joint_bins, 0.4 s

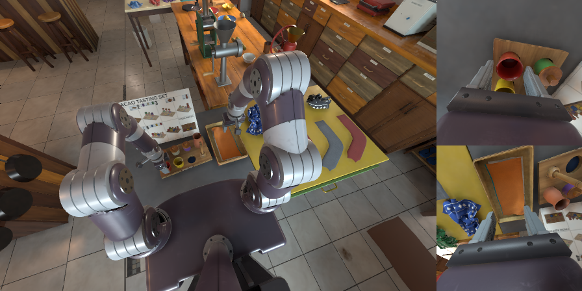R joints 5 5 37 106 2 23 -6, 415 -215 232, 16 0 -99, 0 100 0, 60. L joints -2 31 43 97 -2 8 -81, 383 177 71, 1 0 -100, 100 8 1, 66. Torso joints 827. Base. Camera 6 -20 845, 47 -14 -87, -30 -96 0

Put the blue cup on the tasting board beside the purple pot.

128 128 128 128 128 128 128 164 132 113 123 137 130 139 122 178 128 128 128 128
